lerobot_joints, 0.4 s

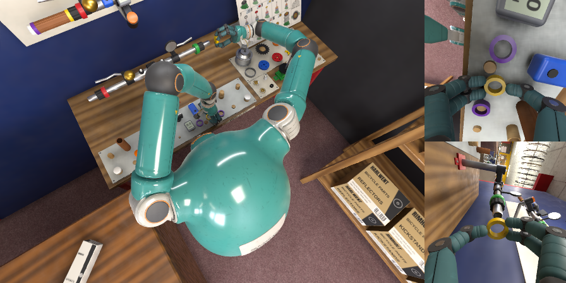R joints 81 79 -88 63 21 80 53, 567 -310 178, 21 98 1, -21 4 98, 25, tips 0 -20 129, 12 23 130, -12 23 131. L joints 154 1 -129 100 -27 26 84, 325 -132 3, 0 -7 -100, 98 17 -1, 29, tips 0 24 129, 12 -22 131, -12 -22 131. Torso joints 441. Base. Camera -67 134 932, 28 -21 -94, -54 -84 3
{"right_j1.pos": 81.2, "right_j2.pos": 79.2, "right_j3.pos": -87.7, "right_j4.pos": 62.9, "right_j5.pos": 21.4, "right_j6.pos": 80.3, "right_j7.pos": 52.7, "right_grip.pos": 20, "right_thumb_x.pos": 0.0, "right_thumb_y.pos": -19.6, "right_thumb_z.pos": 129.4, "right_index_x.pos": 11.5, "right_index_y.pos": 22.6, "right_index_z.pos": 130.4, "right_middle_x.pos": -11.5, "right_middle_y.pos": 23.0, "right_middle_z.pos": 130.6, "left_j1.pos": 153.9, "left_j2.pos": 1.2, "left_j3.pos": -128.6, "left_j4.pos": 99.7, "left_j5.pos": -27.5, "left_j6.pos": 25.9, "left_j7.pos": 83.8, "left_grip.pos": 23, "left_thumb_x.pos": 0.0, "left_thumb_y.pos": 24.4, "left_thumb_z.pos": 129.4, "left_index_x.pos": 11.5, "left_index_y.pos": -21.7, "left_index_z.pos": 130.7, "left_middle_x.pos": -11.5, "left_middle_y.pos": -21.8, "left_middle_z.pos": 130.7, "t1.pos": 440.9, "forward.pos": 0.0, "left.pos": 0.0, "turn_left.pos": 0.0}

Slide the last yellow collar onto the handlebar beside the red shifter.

{"right_j1.pos": 81.2, "right_j2.pos": 79.2, "right_j3.pos": -87.7, "right_j4.pos": 62.8, "right_j5.pos": 21.4, "right_j6.pos": 80.4, "right_j7.pos": 52.7, "right_grip.pos": 9, "right_thumb_x.pos": 0.0, "right_thumb_y.pos": -6.5, "right_thumb_z.pos": 122.3, "right_index_x.pos": 11.5, "right_index_y.pos": 10.6, "right_index_z.pos": 124.5, "right_middle_x.pos": -11.5, "right_middle_y.pos": 11.0, "right_middle_z.pos": 124.6, "left_j1.pos": 153.5, "left_j2.pos": 0.5, "left_j3.pos": -129.0, "left_j4.pos": 99.5, "left_j5.pos": -27.6, "left_j6.pos": 25.2, "left_j7.pos": 84.0, "left_grip.pos": 8, "left_thumb_x.pos": 0.0, "left_thumb_y.pos": -0.8, "left_thumb_z.pos": 116.2, "left_index_x.pos": 11.5, "left_index_y.pos": -4.8, "left_index_z.pos": 121.5, "left_middle_x.pos": -11.5, "left_middle_y.pos": -5.1, "left_middle_z.pos": 121.0, "t1.pos": 440.8, "forward.pos": 0.0, "left.pos": 0.1, "turn_left.pos": 0.0}
